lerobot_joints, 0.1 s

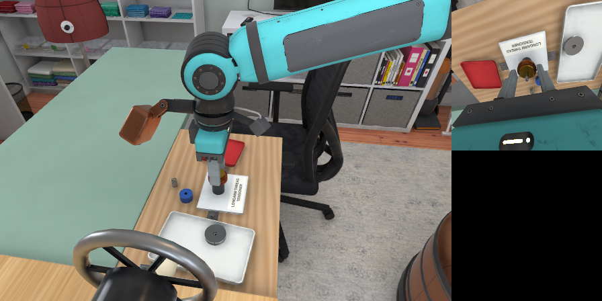R joints -28 28 77 0 75 8, 825 409 817, 0 0 -100, -35 94 0, 41. Camera 587 770 1242, 39 -65 -65, -87 -50 -2
{"j1.pos": -28.2, "j2.pos": 28.5, "j3.pos": 76.9, "j4.pos": -0.1, "j5.pos": 74.7, "j6.pos": 7.6, "grip.pos": 37}

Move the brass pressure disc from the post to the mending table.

{"j1.pos": -28.1, "j2.pos": 28.2, "j3.pos": 77.3, "j4.pos": 0.1, "j5.pos": 73.9, "j6.pos": 7.5, "grip.pos": 1}
